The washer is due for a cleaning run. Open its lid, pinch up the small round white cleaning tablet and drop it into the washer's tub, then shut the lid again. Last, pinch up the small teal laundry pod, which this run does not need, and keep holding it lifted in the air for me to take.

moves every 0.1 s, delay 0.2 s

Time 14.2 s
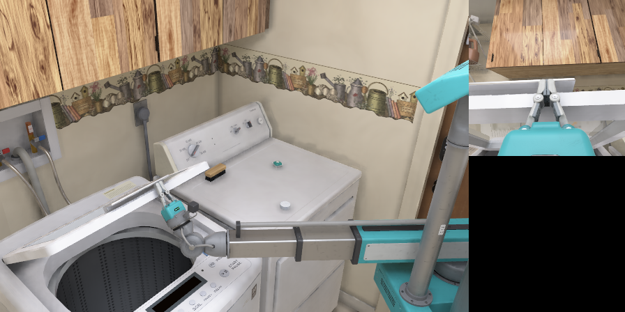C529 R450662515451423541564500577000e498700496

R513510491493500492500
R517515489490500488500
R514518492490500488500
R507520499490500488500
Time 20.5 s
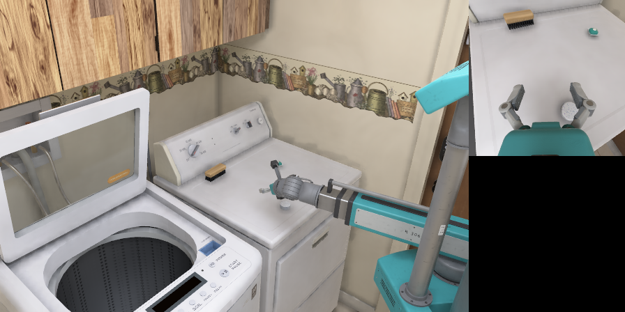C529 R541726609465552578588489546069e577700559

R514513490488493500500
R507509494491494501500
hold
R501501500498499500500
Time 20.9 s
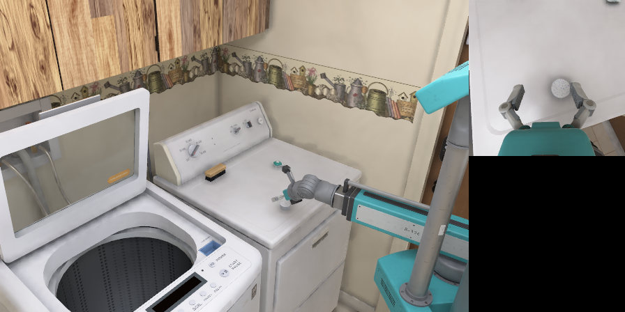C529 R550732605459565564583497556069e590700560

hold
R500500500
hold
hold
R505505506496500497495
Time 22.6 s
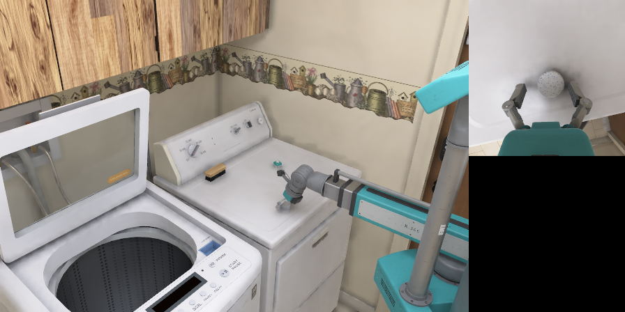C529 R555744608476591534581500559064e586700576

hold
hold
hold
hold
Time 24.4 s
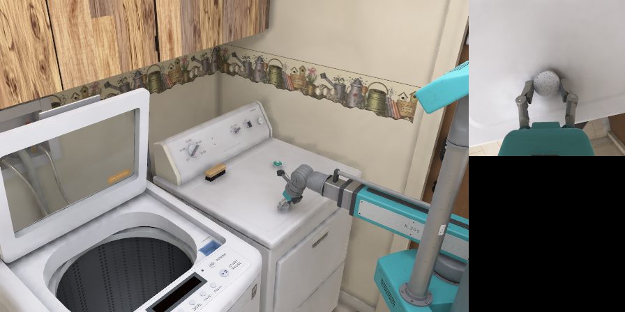C529 R555744608476591534581500559040e585700576

R500492500e500492500
R500484500e500484500
R500477500e501480499
R500472500e502478498
R501471500e502478498
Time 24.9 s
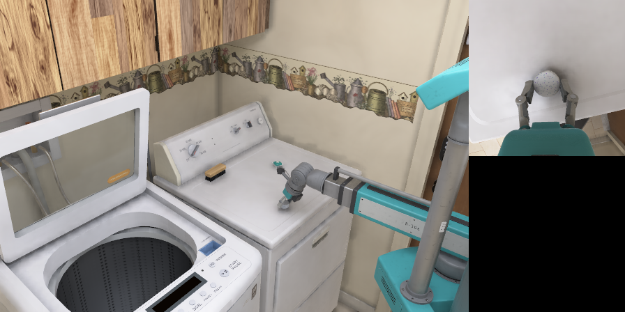C529 R555742609476591534581500559040e585697576

R501472500e502478499
R500473500e500478500
R499474500e500478500
R500477500e499478502
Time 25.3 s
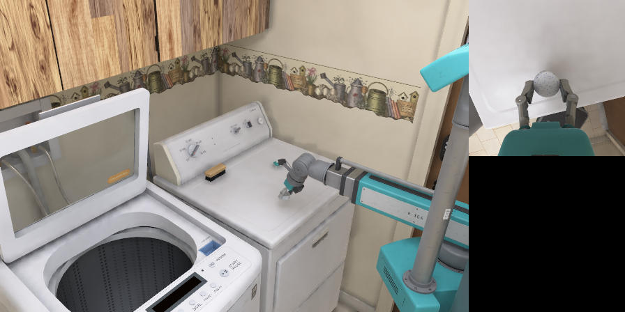C529 R555730609475590535581500559040e586686575

R500485500e499484502
hold
hold
hold
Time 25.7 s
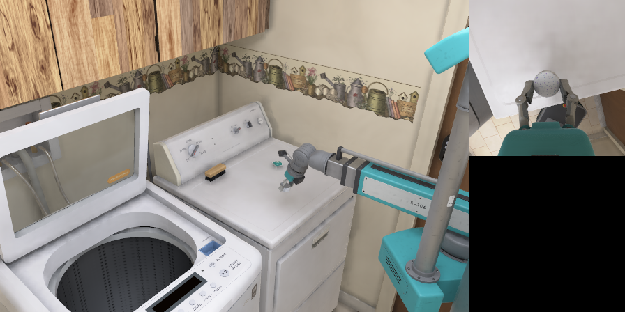C529 R555722609475591534581500559040e586677576

hold
R487500499500498500500
R472500497500497500500
R459500495500496500500
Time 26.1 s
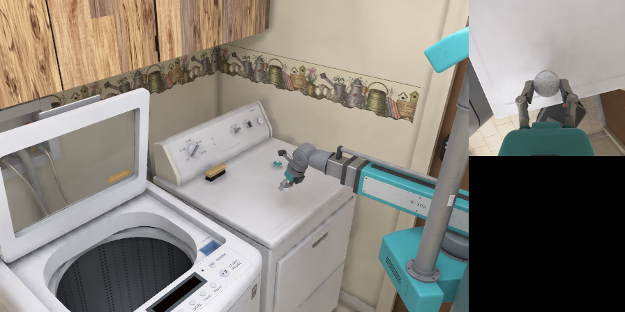C529 R554722608475591534581500559040e585678576

R453500494500494500500
R450499492500494501500
R450500490500494501500
R451500487500494500500
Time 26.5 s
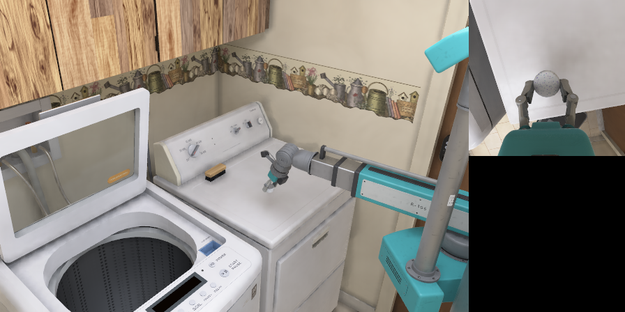C529 R536722606473591532576499565040e571678576

R451500486500494500500
R451500484500494501500
R452500483500494501500
R453499481499494500500
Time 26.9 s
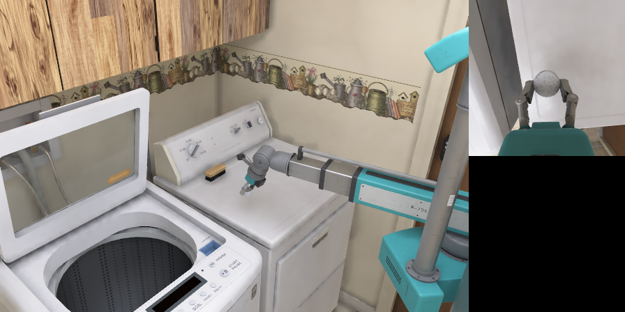C529 R514722600471591530570499571040e552677573

R453499480499494500500
R454500479500494501500
R454500477500495501500
R455500475500495500500
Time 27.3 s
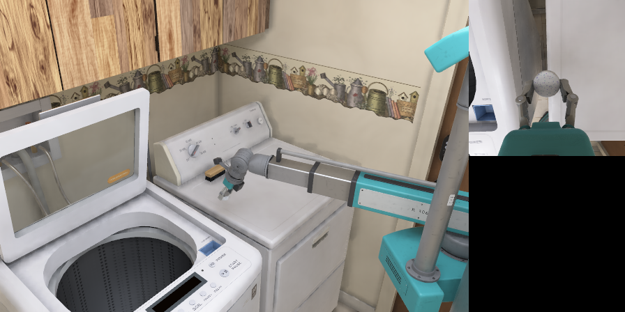C529 R493722591468591526563500577040e533677568

R456499474500494500500
R457500474500494500500
R458500473500495500500
R458500470500495501500
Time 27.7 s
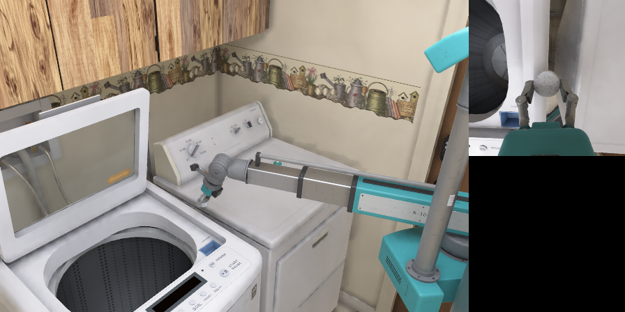C529 R474722580466591524557499582040e516677560

R459499469500495501500
R460499469499495500500
R460500467499495500500
R461500466500495500500
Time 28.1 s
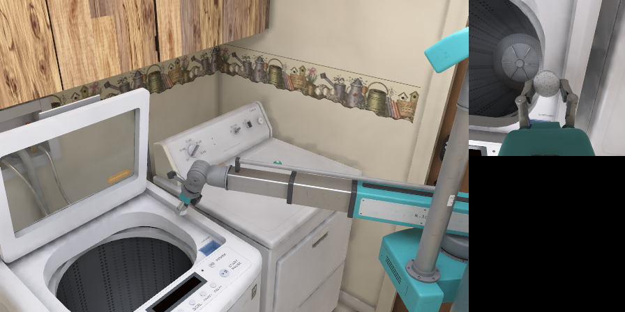C529 R456722566464591522550500586040e499678550

R463500465500495500500
R464500465500495501500
R464499464500495501500
R465499463500495500500
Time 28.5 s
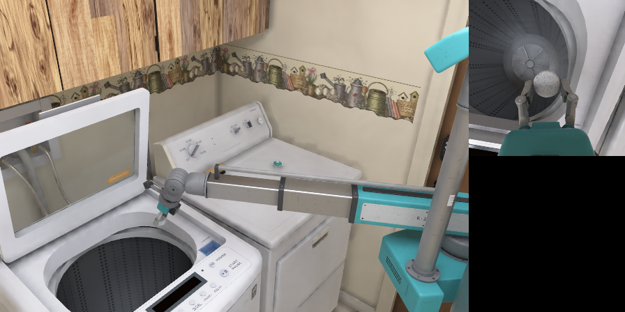C529 R439722551463591519544500590040e483677538

R467500462500495500500
R469500463500495500500
R472500466499496500500
R478499472499497500500
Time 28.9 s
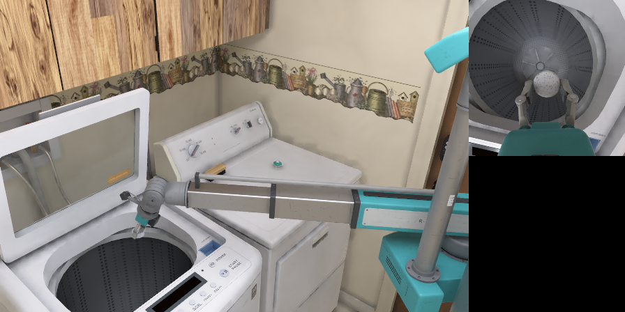C529 R424722534461591516537499593040e469678525

R484499479500497500500
R492499489
hold
hold
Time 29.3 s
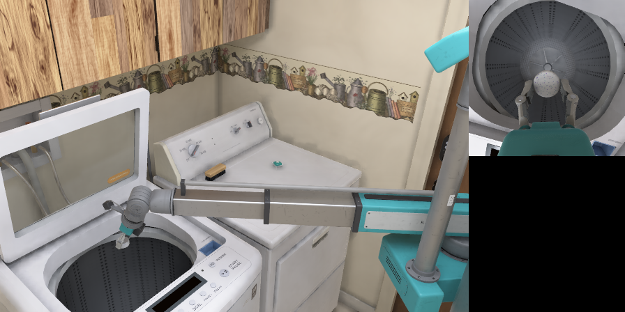C529 R415722523461591514533499595040e460677515

R500500500
hold
R500501500
R500505500e501506500
R500511500e501511500
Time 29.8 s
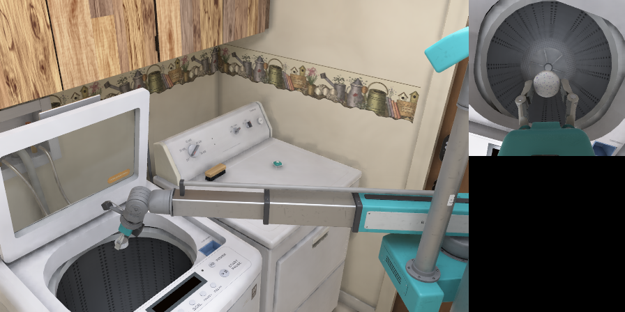C529 R415722523461591514533500595040e459677514

R500516500e501517500
R500521500e500519501
R500526500e499522501
R500528500e498522501
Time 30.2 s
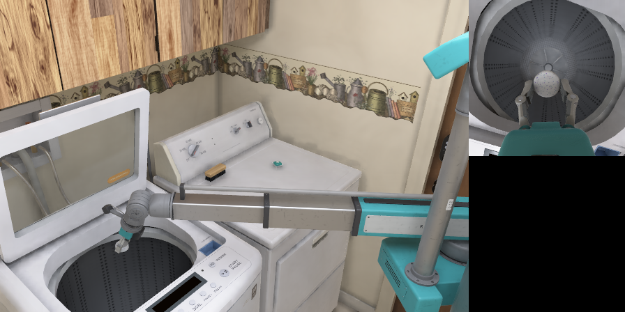C529 R415726523461591514533500595040e459682514

R500528500e499522501
R501527500e500522501
R501527500e500522501
R500527500e500522500
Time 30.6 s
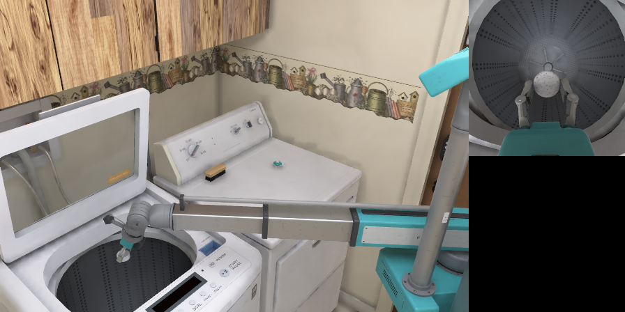C529 R415736523462592513533500595040e458692514

R500526500e500522500
R500526500e501522500
R500527500e500522500
R500526500e500522500
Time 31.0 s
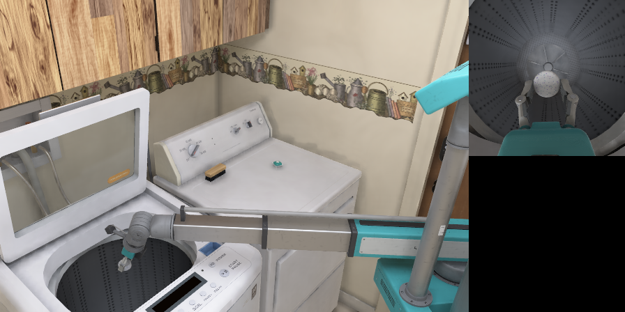C529 R415746523462592513533500595040e459702514

R500526500e500522500
R500526500e501522500
R500526500e500522500
R500526500e500522500
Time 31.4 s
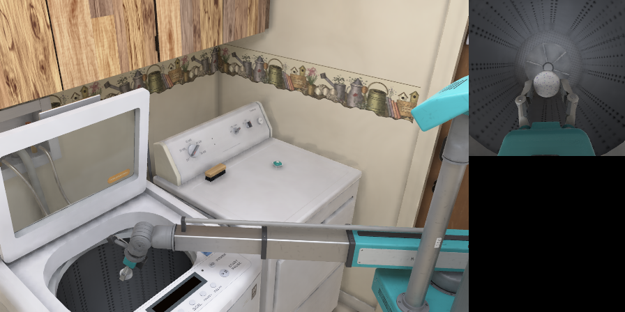C529 R415756523462591513533500595040e459712514

R500526500e501522500
R500523500e502522500
R501518500e503520499
R501510500e503512500
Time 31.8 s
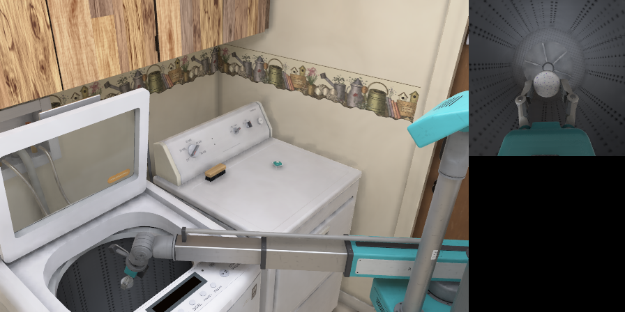C529 R415766523462591513533500595040e459722514

R500503500e501504500
hold
hold
R500500500500500500530
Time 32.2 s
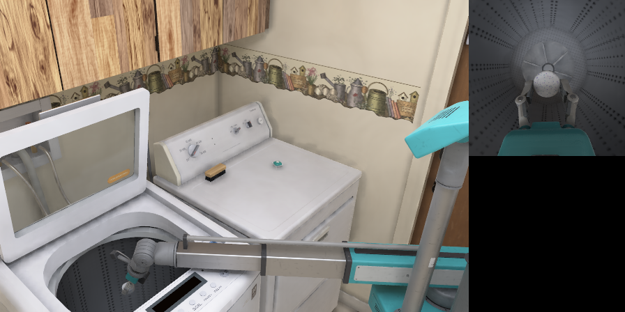C529 R415772523461591514533500595040e459727514

hold
R500500500
hold
hold
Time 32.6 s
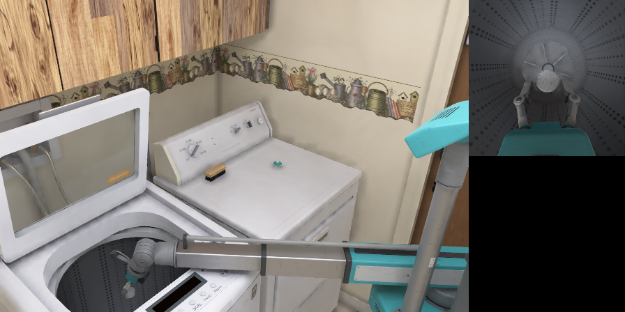C529 R415771523461591514533500595046e459727514

hold
hold
hold
hold
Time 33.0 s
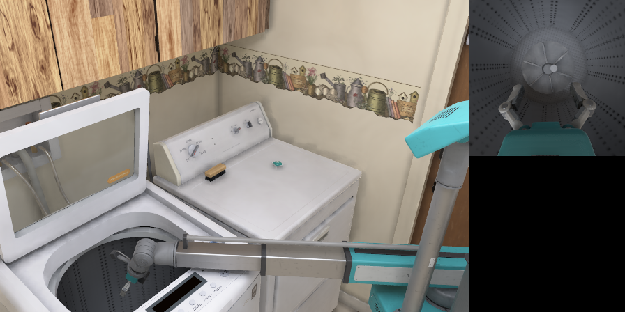C529 R415771523461591514533500595070e459727514

hold
hold
R500496500e501497500
R500489500e501490500
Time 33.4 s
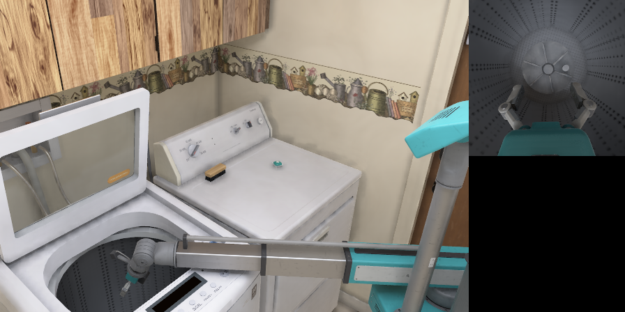C529 R415771523461591514533500595070e459727514

R500482500e501482500
R500476500e502479500
R500471500e504478499
R501471500e504478499
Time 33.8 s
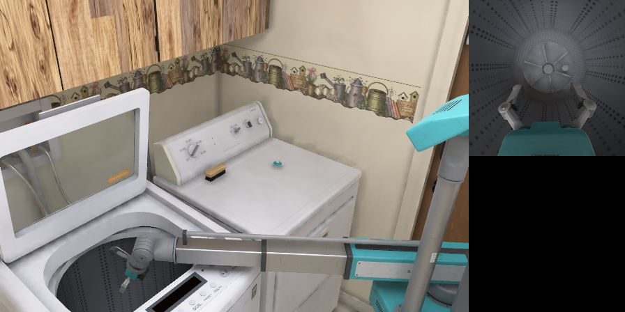C529 R415767523461591514533500595070e459723514

R501472500e502478500
R500472500e501478500
R500473500e501478500
R500472500e501478500
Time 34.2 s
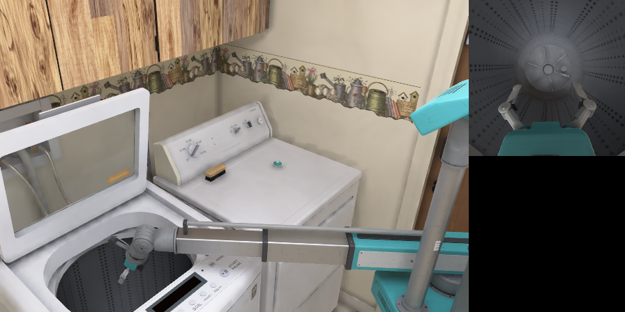C529 R415757523459590514533500595070e460713514

R500475500e500478500
R500481500e498480501
R500490500
hold
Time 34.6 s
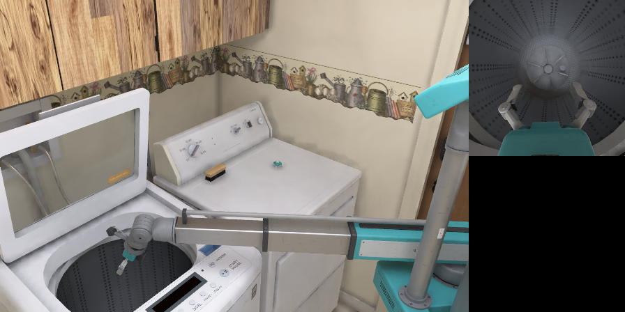C529 R415746523460591514533500595070e460703514

hold
hold
hold
R501500495495501501500
R503500490489501502500
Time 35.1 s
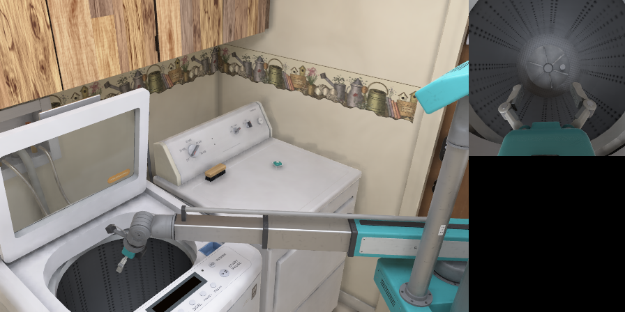C529 R415745523461591514533500595070e459700514

R505500488486502503500
R505499487484503503500
R505497489482504503500
R505494492482505503500
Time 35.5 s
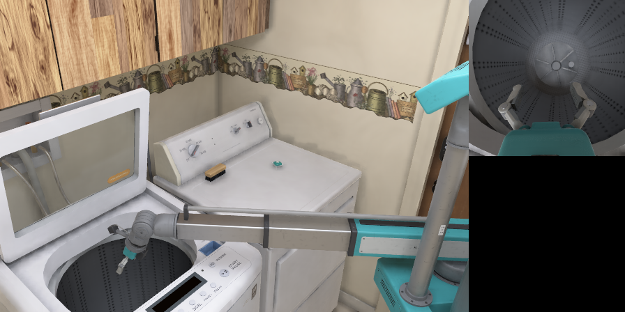C529 R417745519459591502534513593070e461700516

R505493495482505503500
R505492497482505503500
R504491500482506502500
R504489504482506502500
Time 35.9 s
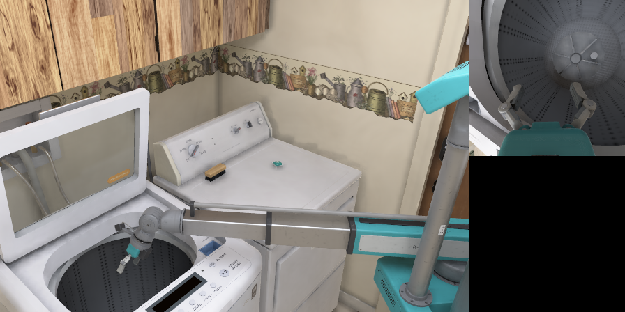C529 R419743515455587481539538584070e466700521

R504488507483507502500
R504487508483507502500
R504486511483507502500
R504486514483508502500
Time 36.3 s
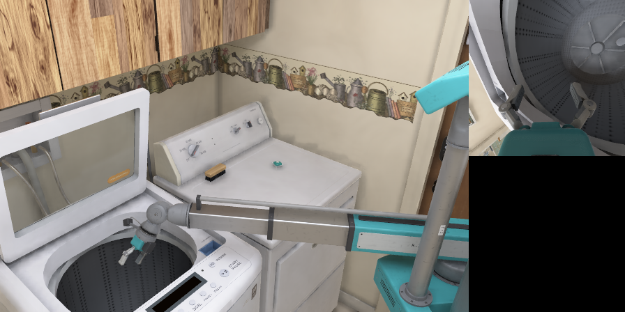C529 R421738516450578464545560566070e470700530

R504485516483508502500
R504484518483508502500
R504484520483508502500
R505484522484508502500
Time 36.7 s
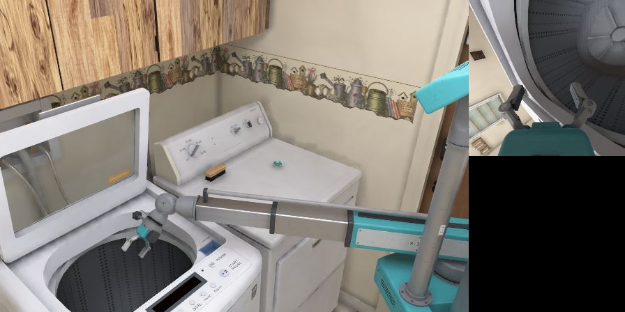C529 R422732522443566451550575543070e474700541

R505483524484508502500
R504483526483509502500
R505483528483509501500
R505483530483508501500
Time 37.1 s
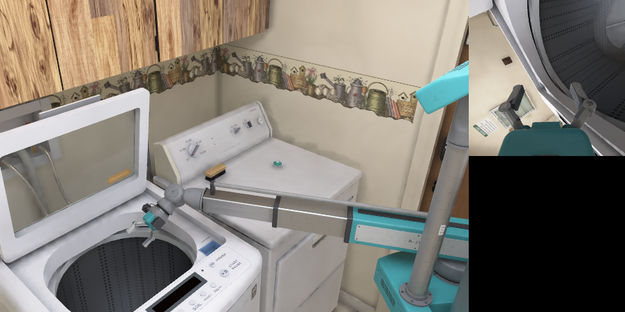C529 R424725532435552444552584516070e480700552

R506482531483508501500
R506482532484509501500
R506482533484508501500
R506482535483508501500
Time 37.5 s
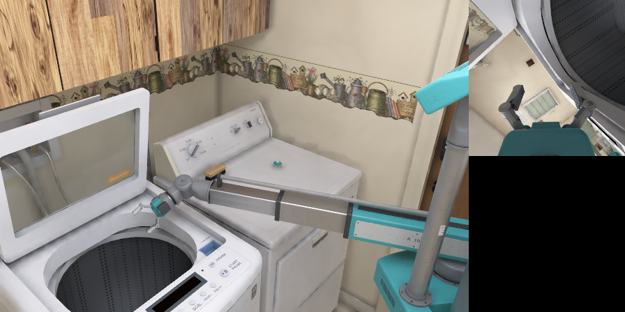C529 R426718545427536442552585487070e485700565

R507482536483508501500
R508482537483508501500
R507483538483507501500
R507483537483507501500
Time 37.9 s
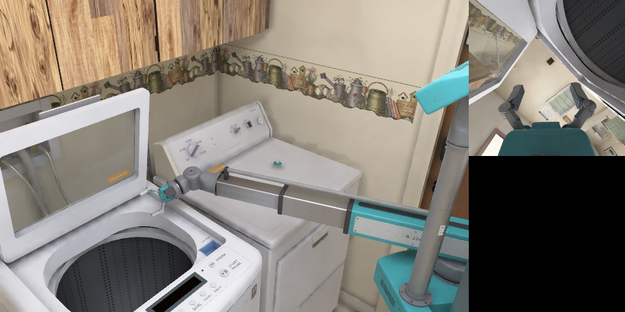C529 R429711560420521444548578460070e491700577

R507483538483507501500
R507484538483507501500
R506484538482506500500
R506484537482505501500
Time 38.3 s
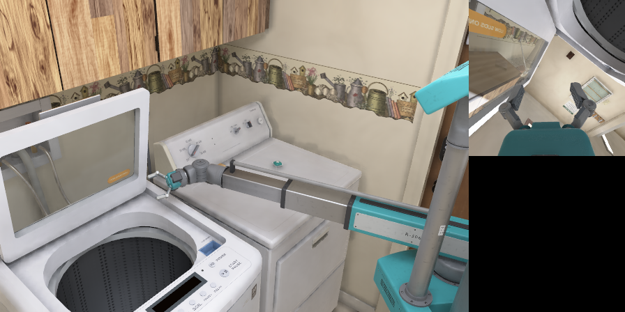C529 R432703577414506450542565437070e496700590

R504485536482505501500
R502487534482504501500
R499487532482504501500
R496487530482503501500
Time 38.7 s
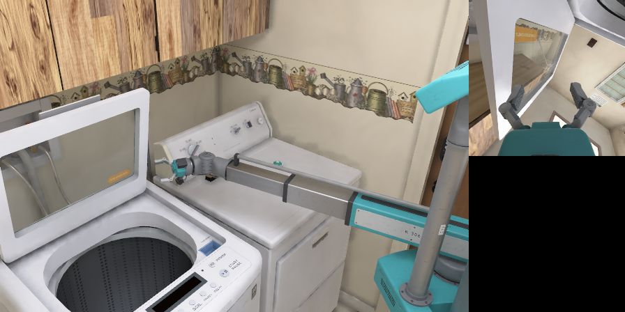C529 R434698591410495456536548420070e499700601

R491489525481501500500
R486490519482500500500
R480491509486500501500
R476492499491500502500
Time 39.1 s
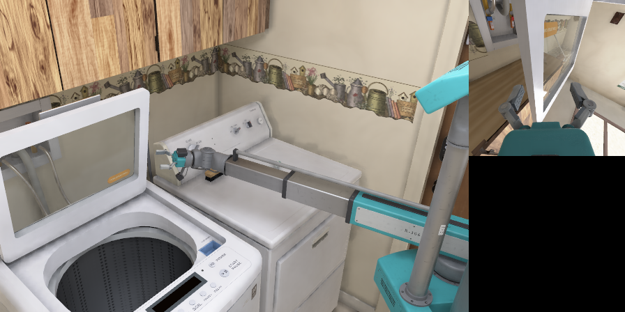C529 R432692605408484463533524409070e497700610

R476493494495499503500
R479494493496499503500
R483495494497500503500
R487496495498500502500
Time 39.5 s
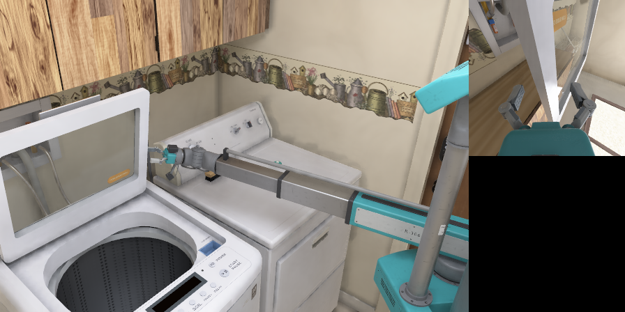C529 R422688607409476466533507406070e488700611

R493497497499500501500
hold
R501499500
hold
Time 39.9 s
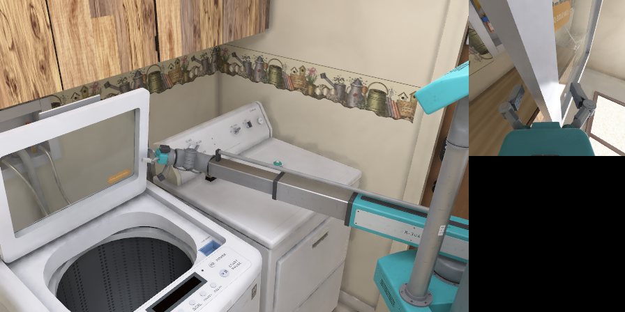C529 R416687605410472467534504406070e482700609

hold
hold
R504501494504500501500
R509502487508501502500
R515501481512501504500
